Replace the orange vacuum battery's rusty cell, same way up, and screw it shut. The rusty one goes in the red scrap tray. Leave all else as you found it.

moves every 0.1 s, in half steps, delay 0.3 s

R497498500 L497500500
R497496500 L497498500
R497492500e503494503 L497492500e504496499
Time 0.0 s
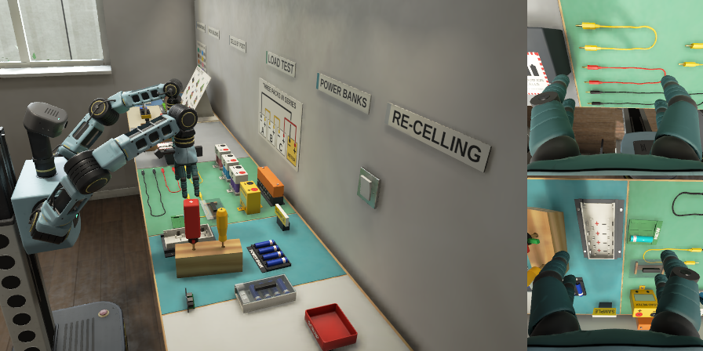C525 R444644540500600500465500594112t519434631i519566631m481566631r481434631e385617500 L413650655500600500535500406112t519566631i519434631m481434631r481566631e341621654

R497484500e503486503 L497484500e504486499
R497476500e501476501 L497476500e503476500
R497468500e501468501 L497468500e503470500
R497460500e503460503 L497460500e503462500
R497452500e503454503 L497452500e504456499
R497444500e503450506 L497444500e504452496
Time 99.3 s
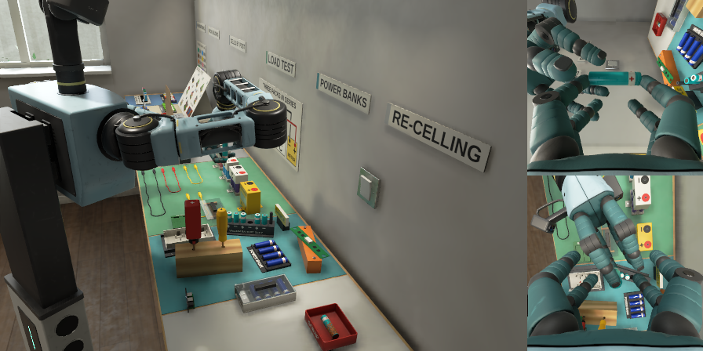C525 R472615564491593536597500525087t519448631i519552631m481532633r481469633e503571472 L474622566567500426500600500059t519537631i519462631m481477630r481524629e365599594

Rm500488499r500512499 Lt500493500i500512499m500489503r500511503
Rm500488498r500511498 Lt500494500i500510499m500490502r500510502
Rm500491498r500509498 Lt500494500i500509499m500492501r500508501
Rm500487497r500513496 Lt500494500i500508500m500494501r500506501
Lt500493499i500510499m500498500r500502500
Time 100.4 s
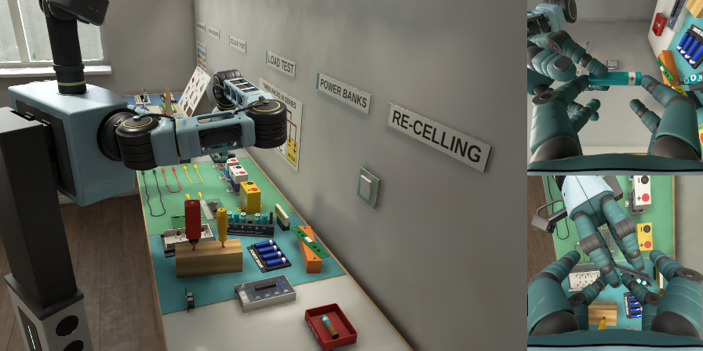C525 R472615564491593536597500525087t519448631i519552631m481515633r481485633e503571472 L474622566567500426500600500061t519539631i519461631m481472630r481529631e365599594

Lt500508500i500493500
Lt500503500i500496500m500488501
Lm500494500r500506500
Lt500498500
hold
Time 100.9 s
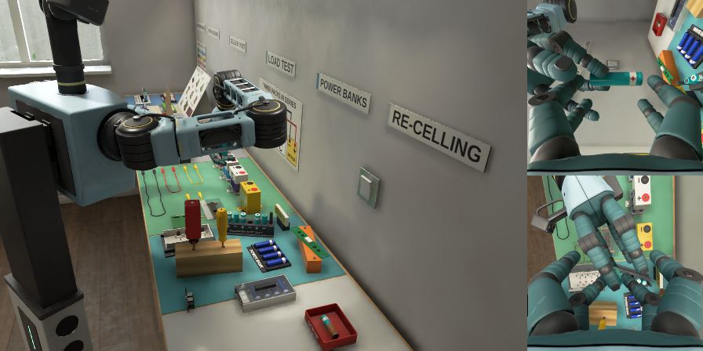C525 R472615564491593536597500525087t519448631i519552631m481515634r481486633e503571472 L474622566567500426500600500080t519549631i519453631m481457631r481543631e365599594

Lm500499500
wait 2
L481498515
L466498533
L451498547
R499500499500502500500 L447500552
R507502493496516501500 L437500558
R520510486493536501500 L430500560e456486509
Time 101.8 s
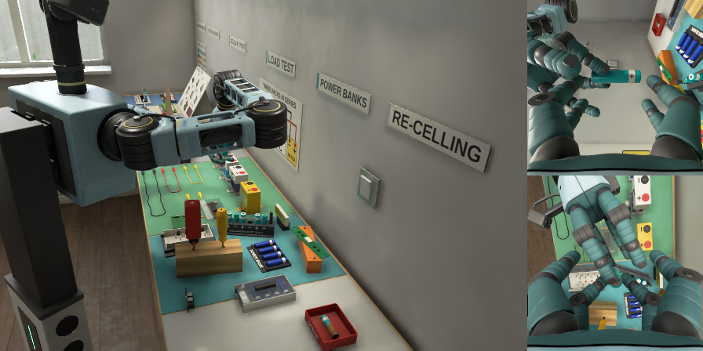C525 R472615564491593536597500525087t519448631i519552631m481515634r481486633e503571472 L472622568567500426500600500078t519547631i519453631m481453631r481547631e363599594

R533526479489556503500 L433498554
R541544474487570501500 L444498540
R546562470489580500500e501504496 L466498522
R547572468492582497500 L484498510
R547576468494582497500
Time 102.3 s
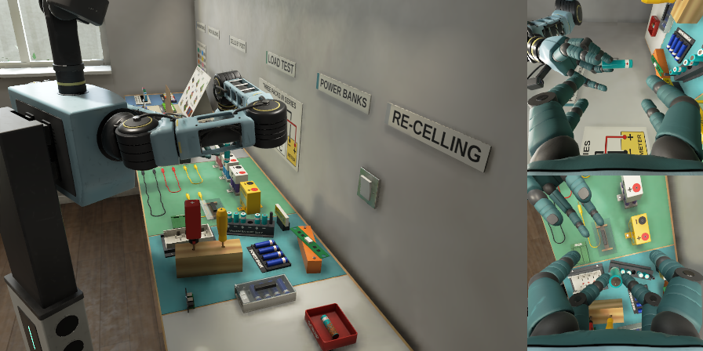C525 R475617562496594534600502507087t519448631i519552631m481515634r481486633e504571471 L458623581567500426500600500078t519547631i519453631m481453631r481547631e353597597

R549578470497582494500
R549578470502584493500 L499498496
R546576470504582490500
R544570471507578490500
R539566474509572489500
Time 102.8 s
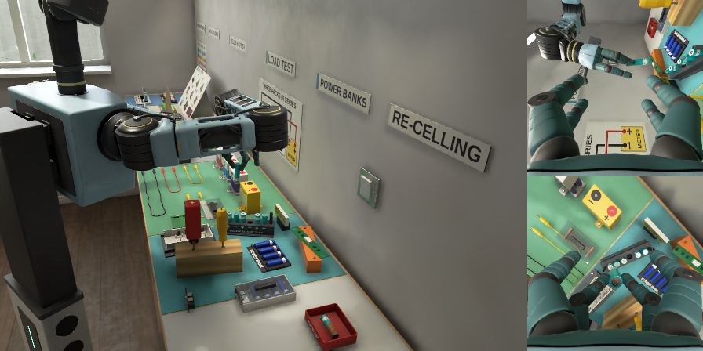C525 R486633556515596524585500447087t519448631i519552631m481515634r481486633e504574470 L454622585567500426500600500078t519547631i519453631m481453631r481547631e351596597

R530560479509554492500
R520552486506534494500
R509534492503518497500
hold
hold
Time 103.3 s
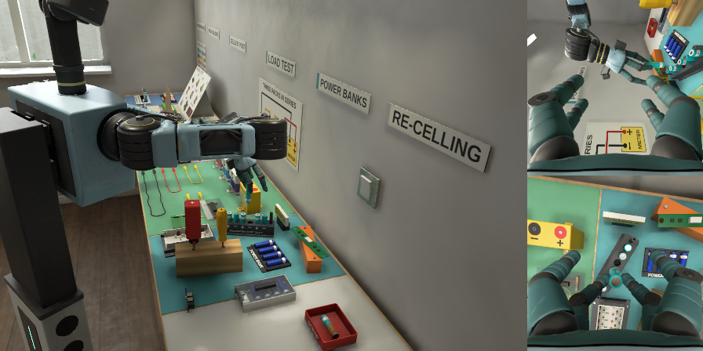C525 R496649550533593514542499409087t519448631i519552631m481515634r481486633e504580471 L454622584567500426500600500078t519547631i519453631m481453631r481547631e350596597

hold
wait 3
L500498497
hold
hold
hold
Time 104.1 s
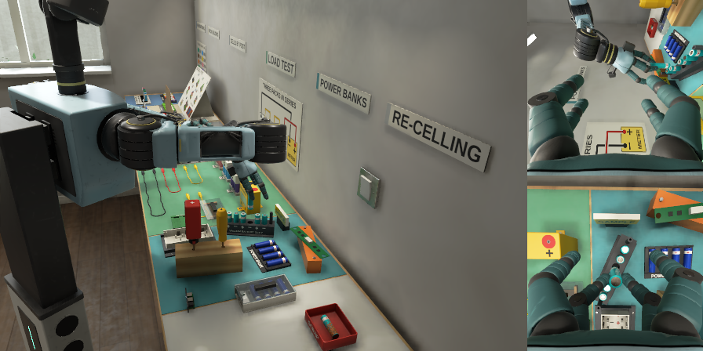C525 R498653549535593513535500406087t519448631i519552631m481515634r481486633e504582472 L454622584567500426500600500078t519547631i519453631m481453631r481547631e350596597

R499518496499498499500 L499500496
R499536496497498497500
R499548496e494514517
R497550497
R497540497 L499498499
R497530497
R499516499
